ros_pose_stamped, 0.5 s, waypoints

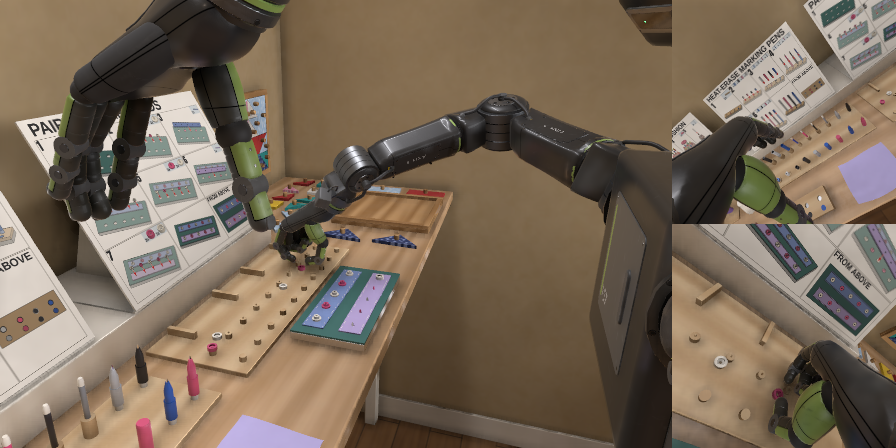R 583 -278 17, 0 0 -100, 100 -5 0, 9, tips 18 30 106, 18 64 108, 6 43 74, -10 40 66, -21 39 60. L 424 285 327, 0 0 -100, -100 0 0, 96, tips 15 12 123, 21 -106 124, 4 -106 125, -13 -107 122, -28 -104 102. Base. Camera 214 566 435, 31 -89 -34, -94 -33 0
right_pose: {position: {x: 0.5832, y: -0.2778, z: 0.0168}, orientation: {x: 0.726, y: 0.688, z: 0.000, w: 0.000}}
right_gripper: {position: 0.0089}
right_thumb: {thumb_x: 0.0176, thumb_y: 0.0298, thumb_z: 0.1065}
right_index: {index_x: 0.0175, index_y: 0.0642, index_z: 0.1080}
right_middle: {middle_x: 0.0064, middle_y: 0.0432, middle_z: 0.0740}
right_ring: {ring_x: -0.0101, ring_y: 0.0400, ring_z: 0.0662}
right_little: {little_x: -0.0211, little_y: 0.0391, little_z: 0.0596}
left_pose: {position: {x: 0.4235, y: 0.2846, z: 0.3269}, orientation: {x: 0.707, y: -0.707, z: 0.000, w: 0.001}}
left_gripper: {position: 0.0960}
left_thumb: {thumb_x: 0.0150, thumb_y: 0.0120, thumb_z: 0.1231}
left_index: {index_x: 0.0211, index_y: -0.1057, index_z: 0.1242}
left_middle: {middle_x: 0.0040, middle_y: -0.1062, middle_z: 0.1253}
left_ring: {ring_x: -0.0125, ring_y: -0.1069, ring_z: 0.1215}
left_little: {little_x: -0.0281, little_y: -0.1044, little_z: 0.1022}
base: {forward: 0.0000, left: 0.0000, turn_left: 0.000}

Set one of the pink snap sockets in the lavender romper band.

right_pose: {position: {x: 0.5826, y: -0.2777, z: 0.0035}, orientation: {x: 0.727, y: 0.687, z: 0.000, w: 0.000}}
right_thumb: {thumb_x: 0.0176, thumb_y: 0.0299, thumb_z: 0.1065}
right_index: {index_x: 0.0173, index_y: 0.0640, index_z: 0.1079}
right_middle: {middle_x: 0.0063, middle_y: 0.0433, middle_z: 0.0742}
right_ring: {ring_x: -0.0102, ring_y: 0.0406, ring_z: 0.0656}
right_little: {little_x: -0.0210, little_y: 0.0385, little_z: 0.0601}
left_pose: {position: {x: 0.4238, y: 0.2846, z: 0.3268}, orientation: {x: 0.707, y: -0.707, z: 0.000, w: 0.001}}
base: {forward: 0.0000, left: -0.0001, turn_left: 0.000}
